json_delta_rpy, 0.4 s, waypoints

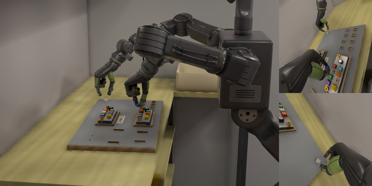R 586 -261 55, 0 0 -100, 87 49 0, 14, tips 15 26 125, 15 67 125, 6 44 74, -10 40 66, -22 39 59. L 399 -7 89, 0 0 -100, -80 61 0, 3, tips 15 -35 124, 16 -60 125, 7 -45 64, -10 -42 58, -21 -41 52. Base. Camera 174 1693 581, 13 -96 -26, -99 -13 0

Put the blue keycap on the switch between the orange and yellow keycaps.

{"right": {"position": {"x": -0.5, "y": -1.2, "z": 0.6}, "rotation": {"roll": 0.2, "pitch": 0.3, "yaw": 0.5}, "thumb": {"thumb_x": 0.1, "thumb_y": -0.2, "thumb_z": 0.0}, "index": {"index_x": 0.6, "index_y": 0.3, "index_z": 0.0}, "middle": {"middle_x": 0.3, "middle_y": 0.2, "middle_z": -0.7}, "ring": {"ring_x": 0.0, "ring_y": 0.0, "ring_z": 0.1}, "little": {"little_x": 0.2, "little_y": 0.0, "little_z": 0.1}}, "left": {"position": {"x": -22.2, "y": 15.3, "z": 0.0}, "rotation": {"roll": -0.1, "pitch": 0.0, "yaw": 38.7}, "grip": 0.00, "thumb": {"thumb_x": 0.6, "thumb_y": -6.4, "thumb_z": -1.8}, "index": {"index_x": 0.9, "index_y": 6.4, "index_z": -1.9}, "middle": {"middle_x": 0.0, "middle_y": -0.1, "middle_z": 0.0}, "ring": {"ring_x": 0.6, "ring_y": 0.4, "ring_z": 0.3}, "little": {"little_x": 0.6, "little_y": 0.1, "little_z": 0.0}}, "base": {"forward": -0.1, "left": -0.7, "turn_left": 0.0}}
